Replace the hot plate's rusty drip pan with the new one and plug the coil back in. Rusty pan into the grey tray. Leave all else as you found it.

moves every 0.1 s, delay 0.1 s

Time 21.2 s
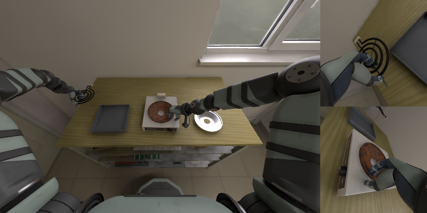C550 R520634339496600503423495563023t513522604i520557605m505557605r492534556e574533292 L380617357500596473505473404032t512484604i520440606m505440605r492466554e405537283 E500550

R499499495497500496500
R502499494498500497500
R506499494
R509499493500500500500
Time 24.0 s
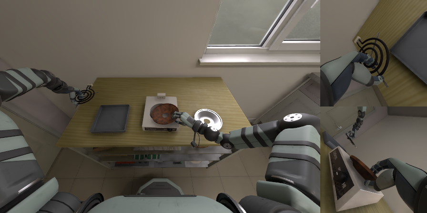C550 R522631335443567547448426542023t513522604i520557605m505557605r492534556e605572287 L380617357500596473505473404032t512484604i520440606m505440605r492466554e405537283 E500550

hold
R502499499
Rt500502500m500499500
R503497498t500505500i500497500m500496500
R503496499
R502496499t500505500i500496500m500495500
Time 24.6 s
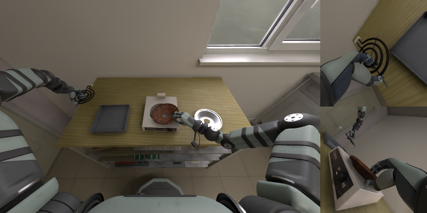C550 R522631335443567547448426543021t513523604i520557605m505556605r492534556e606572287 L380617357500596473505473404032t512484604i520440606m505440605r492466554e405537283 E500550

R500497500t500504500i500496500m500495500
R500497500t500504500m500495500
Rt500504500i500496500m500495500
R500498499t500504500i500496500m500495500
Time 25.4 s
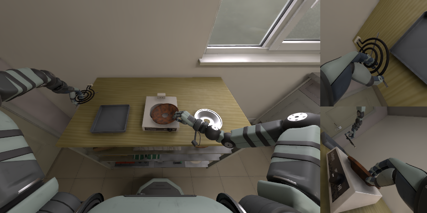C550 R522629336443567547448426543003t513531605i520547605m505546606r492534556e606570287 L380617357500596473505473404032t512484604i520440606m505440605r492466554e405537283 E500550

R500491499501500501500t500503499i500496500m500499499
R500488500501500502500t501519493i498493496m499491496r500500499
R500487500502500502500t504533483i496486492m498484491r500500497
R500491499t506540473i495481488m498480487
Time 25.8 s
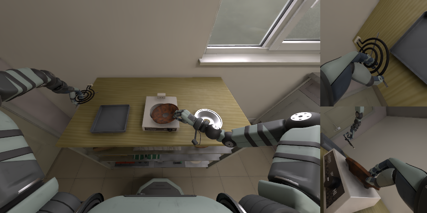C550 R522626336442566548449425542000t513532604i520544606m505544605r492534556e606568286 L380617357500596473505473404032t512484604i520440606m505440605r492466554e405537283 E500550

R500495499t507538474
Ri494483490r500500498
Rr500500498
Rt506537475r500500498
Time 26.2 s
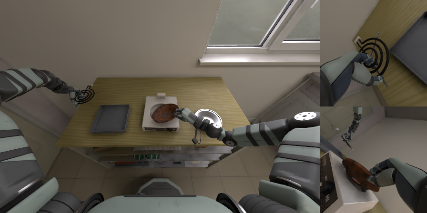C550 R522623336441565549450424541000t513534604i519543604m505543604r492534553e607567285 L380617357500596473505473404032t512484604i520440606m505440605r492466554e405537283 E500550

hold
R500499499r500500498
R500495499500500501500
R500490499501500502500
R499482500503500503500r500501498
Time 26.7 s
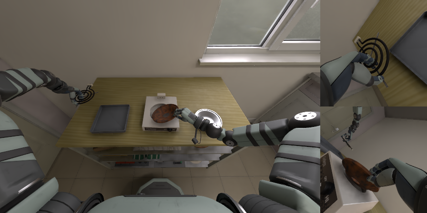C550 R522622336441564549451423541000t513534604i520543604m505543604r492534550e607567285 L380617357500596473505473404032t512484604i520440606m505440605r492466554e405537283 E500550

R498474500504500504500
R493469501504500505500
R486469501504500505500
R472474501503500504500r500501499
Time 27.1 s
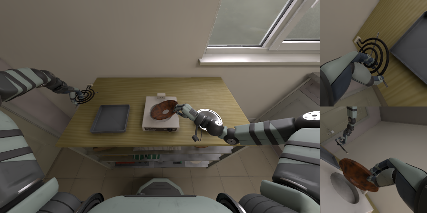C550 R520612337437558552455419537000t512534604i520543604m505543604r492535548e607564284 L380617357500596473505473404032t512484604i520440606m505440605r492466554e405537283 E500550

R460481501502500503500
R452488500
R449495500
R448501500501500501500
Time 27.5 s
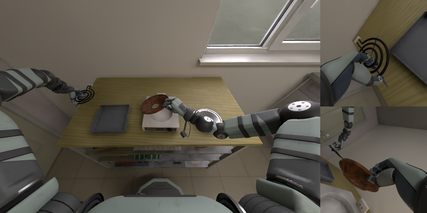C550 R504604338435554553458416535000t512534604i520543604m505543604r492536547e598562293 L380617357500596473505473404032t512484604i520440606m505440605r492466554e405537283 E500550

R448506499
R448509499500500501500
R448509499500500501500
R448509499e454519513
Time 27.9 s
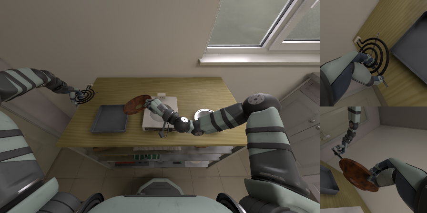C550 R480606339435554553458416534000t512534604i520543604m505543604r492536547e578568304 L380617357500596473505473404032t512484604i520440606m505440605r492466554e405537283 E500550

R449510499e456520510
R452509499500500501500
R454508499
R457508499501500501500t507537475i495484491m498480486
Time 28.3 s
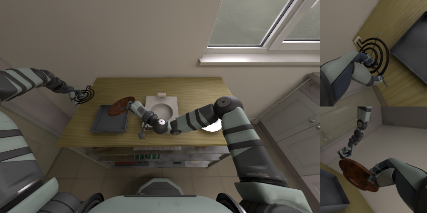C550 R458611340435554554459416534000t512534604i520543604m505543604r492536547e558575309 L380616357500596473505473404032t512484604i520440606m505440605r492466554e406537283 E500550

R460508499
R464507499
R470506499
R478504498e480515495
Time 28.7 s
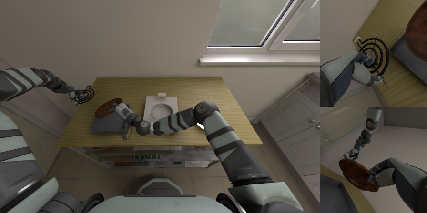C550 R439615340435553554459415534000t512534604i520542604m505543604r492536547e541581307 L381616357500596473505473404032t512484604i520440606m505440605r492466554e406536283 E500550

R485503498e487512495
R493501499
hold
hold
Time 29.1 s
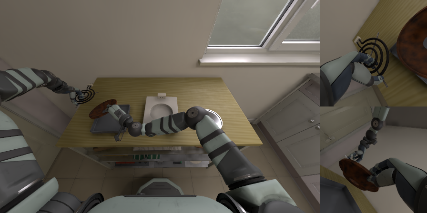C550 R431618341435553554459415534000t513534604i520542604m505543604r492536547e535586306 L381617357500596473505473404032t512484604i520440606m505440605r492466554e406537283 E500550

hold
hold
R504500499
R507502500
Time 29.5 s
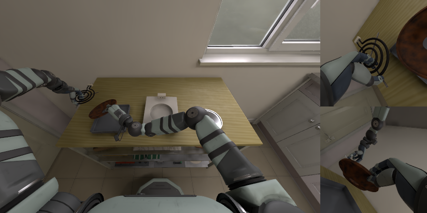C550 R431618341435553554459415534000t513534604i520542604m505543604r492536547e535586306 L381617357500596473505473404032t512484604i520440606m505440605r492466554e406537283 E500550

R508507500
R507513499
R505515499501500501500
R502516498
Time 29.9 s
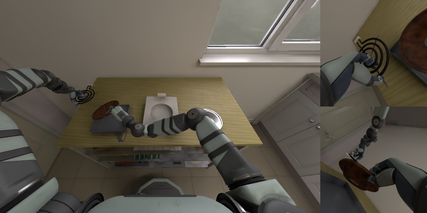C550 R434622341435553554459415534000t513534604i520542604m505543604r492536547e536587306 L381617357500596473505473404032t512484604i520440606m505440605r492466554e406537283 E500550

R501517498
R501516499
R501516499
R501516498499500500500t505530483i496488494m498484490
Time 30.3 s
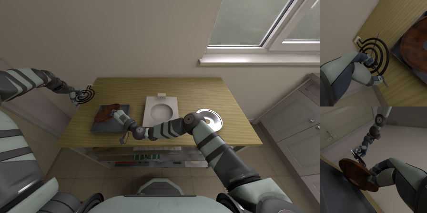C550 R434630341435553554459415534000t513534604i520542604m505543604r492536547e534593304 L381617357500596473505473404032t512484604i520440606m505440605r492466554e406537283 E500550

R502517498497500496500t501511496i498496498m499494497
R502518498494500492500t500499500i500501500m499500500
R502516499492500490500m500501500
R501515500490500488500
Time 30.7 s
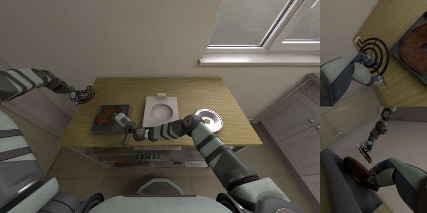C550 R434639341439561550453421539000t513532604i520544604m504543605r492536547e534595303 L381617357500596473505473404032t512484604i520440606m505440605r492466554e406537283 E500550

R500509500490500488500t500501499i500501500m500501500e506492504
R499503501490500488500t500500499i500503500m500503500
R499501501491500488500t500497499i501508500m500508500r500499502
R499501500491500489500t500494499i501513500m500513500r500498505
